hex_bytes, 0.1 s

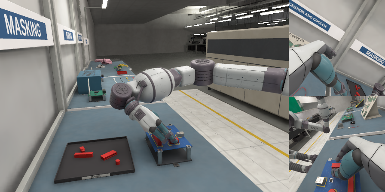R 88 351 715, 71 69 11, 15 0 -99, 15, tips 22 33 154, 23 83 155, 9 54 93. L 247 77 249, -59 34 73, 81 26 53, 119, tips 21 14 152, 30 -130 154, 6 -130 154. Base. Camera 434, -1 26 97, 100 3 0

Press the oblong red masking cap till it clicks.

81C7B87E0800800800DE1800800800800800800800800800800800800800800800000800800800800800800800800800800800800
